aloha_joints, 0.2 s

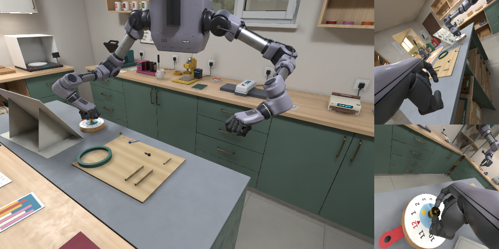R joints 2 38 92 73 -105 -102, 340 -406 931, -2 -1 -100, -34 94 0, 10, tips 15 27 108, 22 61 109, 5 45 63, -12 43 56, -28 40 51. L joints -17 67 103 120 -52 -78, 380 381 1023, 14 -31 -94, -40 85 -34, 10, tips 15 -29 108, 22 -64 109, 5 -44 74, -11 -40 66, -27 -38 59. Torso joints 775. Base. Camera 1157 434 1453, -84 -28 -46, -33 94 2
[-0.302, 1.164, 1.805, 2.099, -0.916, -1.368, 0.10, 0.015, -0.029, 0.108, 0.022, -0.064, 0.109, 0.005, -0.044, 0.074, -0.011, -0.040, 0.066, -0.027, -0.038, 0.059, 0.036, 0.661, 1.606, 1.282, -1.834, -1.783, 0.11, 0.015, 0.027, 0.108, 0.022, 0.061, 0.109, 0.005, 0.045, 0.063, -0.012, 0.043, 0.056, -0.028, 0.040, 0.051, 0.775, 0.000, 0.000, 0.000]

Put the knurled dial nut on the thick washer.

[-0.302, 1.164, 1.805, 2.099, -0.916, -1.368, 0.10, 0.015, -0.029, 0.108, 0.022, -0.063, 0.109, 0.005, -0.044, 0.074, -0.011, -0.039, 0.066, -0.027, -0.038, 0.059, 0.037, 0.656, 1.602, 1.274, -1.834, -1.788, 0.00, 0.017, 0.032, 0.107, 0.022, 0.057, 0.107, 0.005, 0.045, 0.062, -0.012, 0.042, 0.056, -0.027, 0.040, 0.051, 0.775, 0.000, 0.000, 0.000]
